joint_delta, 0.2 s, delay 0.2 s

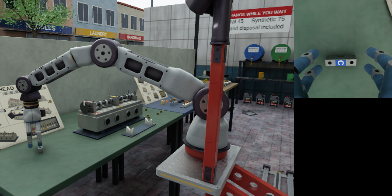R joints -22 61 55 0 63 52, 978 282 53, 0 0 -100, 87 -49 0, 91, tips 18 -54 147, 18 53 147, -18 52 147, -18 -52 147. Torso joints 391. Base. Camera 63 796 441, 52 -83 -20, -85 -53 2

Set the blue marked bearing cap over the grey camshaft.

R497502522500475503498t500502500i500500500m500500500r500501500 B500500500
